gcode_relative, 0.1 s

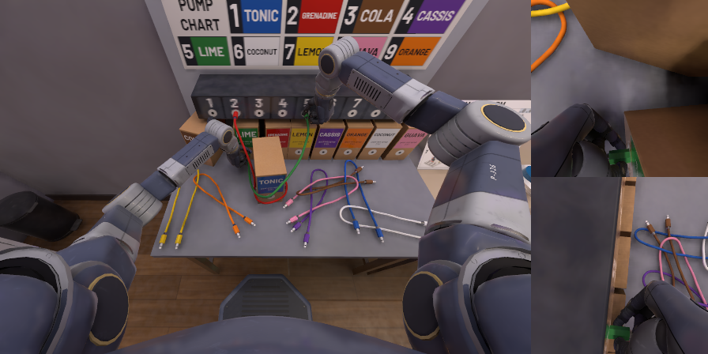R 659 -150 1042, 52 51 -69, -23 -70 -68, 1, tips 6 38 121, 15 62 127, 7 45 63, -10 43 56, -22 42 51. L 639 79 856, 56 -63 -54, 22 -51 83, 2, tips 8 -36 123, 15 -61 126, 6 -46 62, -10 -43 55, -22 -43 50. Base. Head 0 55. Camera 98 0 1443, 58 0 -82, 0 -100 0

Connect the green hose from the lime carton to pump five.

T1 G91 G1 X0.0 Y0.0 Z0.0 A0.0 B0.0 C0.0 S0.0
T2 G91 G1 X0.0 Y0.0 Z0.0 A0.0 B0.0 C0.0 S0.0
